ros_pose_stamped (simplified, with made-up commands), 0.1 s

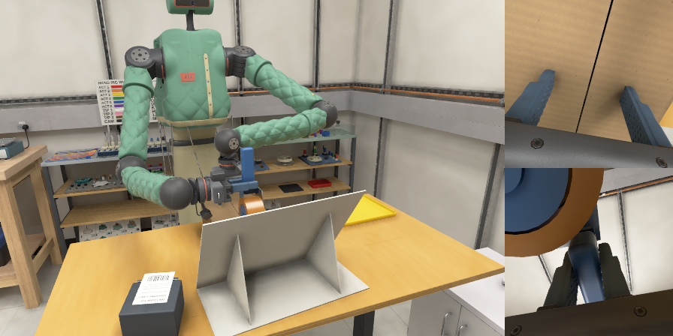R 918 13 258, 0 100 0, -100 0 -1, 22. L 703 0 127, 0 0 -100, 1 -100 0, 70. Base. Camera 1733 -239 570, -91 29 -30, 31 95 -3
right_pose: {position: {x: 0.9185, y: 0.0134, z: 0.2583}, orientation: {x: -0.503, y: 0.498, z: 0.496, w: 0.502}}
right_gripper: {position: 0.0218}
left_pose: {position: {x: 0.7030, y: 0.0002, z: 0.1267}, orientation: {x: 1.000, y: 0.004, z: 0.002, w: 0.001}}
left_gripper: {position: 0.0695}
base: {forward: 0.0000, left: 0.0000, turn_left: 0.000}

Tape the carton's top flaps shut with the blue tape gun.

right_pose: {position: {x: 0.9144, y: 0.0134, z: 0.2626}, orientation: {x: -0.501, y: 0.499, z: 0.499, w: 0.501}}
right_gripper: {position: 0.0002}
left_pose: {position: {x: 0.7022, y: 0.0014, z: 0.1219}, orientation: {x: 1.000, y: 0.003, z: 0.001, w: 0.001}}
left_gripper: {position: 0.0699}
base: {forward: -0.0001, left: -0.0001, turn_left: 0.000}
